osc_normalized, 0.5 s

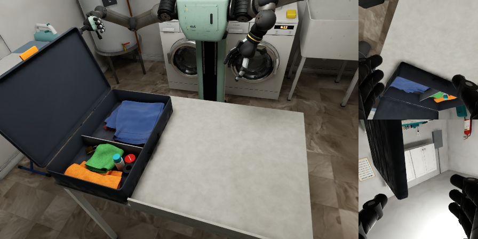R 501 -508 409, 85 51 7, -52 85 11, 89, tips 0 -55 145, 23 53 147, 0 53 147, -23 53 147. L 558 258 280, 14 -43 -89, 90 43 -7, 99, tips 0 59 145, 23 -58 147, 0 -58 147, -23 -58 147. Base. Camera 1447 361 853, -65 -30 -70, -32 94 -10

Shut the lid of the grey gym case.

[0.248, 0.027, 0.030, 0.050, 0.005, -0.010, -0.03, 0.000, 0.077, 0.000, 0.000, -0.081, 0.000, 0.000, -0.082, 0.001, 0.000, -0.083, 0.001, 0.002, 0.000, -0.001, 0.000, 0.000, 0.000, -0.58, 0.000, 0.000, 0.000, 0.000, 0.000, 0.000, 0.000, 0.000, 0.000, 0.000, 0.000, 0.000, 0.000, 0.000, 0.000]
